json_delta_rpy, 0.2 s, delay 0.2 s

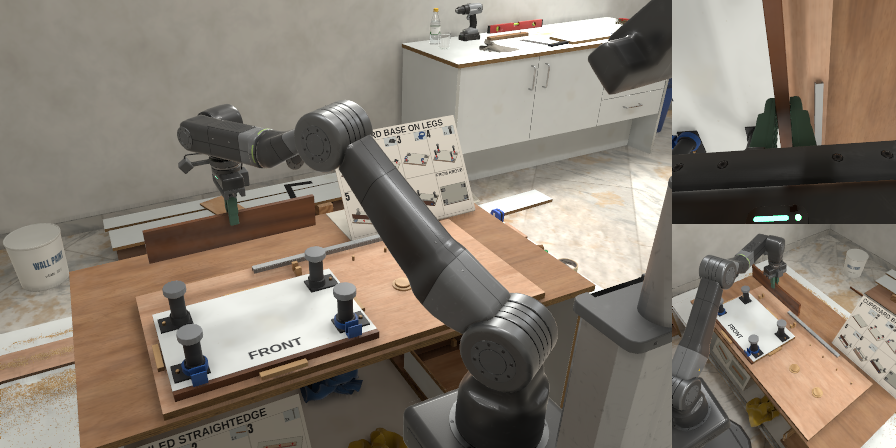R 701 281 1043, 0 0 -100, 100 1 0, 12. Base. Camera -508 520 1671, 81 -33 -48, -39 -92 -3

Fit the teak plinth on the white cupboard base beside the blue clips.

{"arm": {"position": {"x": -54.3, "y": 0.2, "z": 0.1}, "grip": 0.00}}
